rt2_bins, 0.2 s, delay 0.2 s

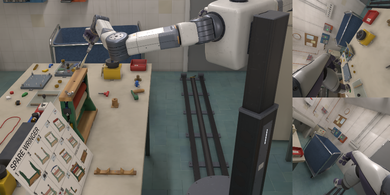R 574 -441 333, 49 -4 -87, 87 -8 50, 52, tips 15 13 124, 24 80 125, 7 80 125, -10 40 66, -22 39 59. L 735 341 306, 40 31 -86, -77 63 -12, 48, tips 15 -4 124, 15 -90 126, 7 -43 74, -10 -40 66, -22 -39 59. Base. Camera -774 1296 882, 66 -60 -45, -68 -74 -2

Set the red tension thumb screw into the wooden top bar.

0 128 128 128 128 128 128 118 128 128 128 128 128 128 128 128 128 128 128 128 128 128 128 125 112 106 142 119 124 128 128 128 128 128 128 128 128 128 128 128 128 128 128 128 128 128 128 128
